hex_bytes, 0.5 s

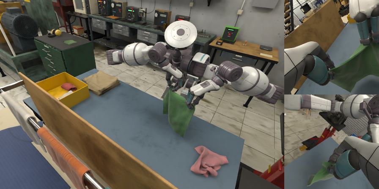R 221 533 781, 1 100 -1, 94 -1 -33, 0, tips 23 52 152, 30 70 155, 6 68 153. L 308 536 620, -8 100 -2, 95 9 29, 0, tips 21 -50 152, 30 -69 154, 7 -67 153. Base. Camera 825, 3 61 79, 100 -5 0

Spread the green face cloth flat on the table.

60A46B7557FB8007F7FFF8008008008008008008008008008A84E57B479B7F66BCFFF800800800800800800800800800800800800
